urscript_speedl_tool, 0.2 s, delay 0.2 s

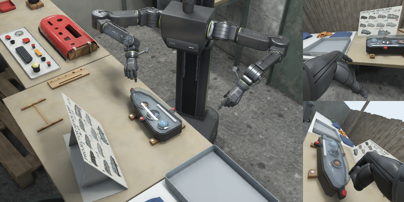R -112 1163 1448, 9 94 -32, -11 -32 -94, 0, tips 18 37 67, 15 38 104, 5 37 62, -8 33 55, -19 33 51. L 312 1192 1303, -50 84 23, 42 0 91, 60, tips 13 11 103, 13 -87 104, 5 -37 62, -8 -33 56, -18 -32 50. Base. Camera 1311, -2 67 74, 100 3 0

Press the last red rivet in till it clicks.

speedl(in_tool([-0.012, -0.024, 0.076, -0.01, -0.02, 0.05]), a=5) # right
rq_move(255) # right
set_thumb([0.000, 0.000, 0.000]) # right
set_index([0.000, 0.000, 0.000]) # right
set_middle([0.000, 0.000, 0.000]) # right
set_ring([0.000, 0.000, 0.000]) # right
set_little([0.000, 0.000, 0.000]) # right
speedl(in_tool([0.000, 0.000, 0.000, 0.00, 0.00, 0.00]), a=5) # left
rq_move(65) # left
set_thumb([0.000, 0.000, 0.000]) # left
set_index([0.000, 0.000, 0.000]) # left
set_middle([0.000, 0.000, 0.000]) # left
set_ring([0.000, 0.000, 0.000]) # left
set_little([0.000, 0.000, 0.000]) # left
set_base([0.000, 0.000, 0.00])
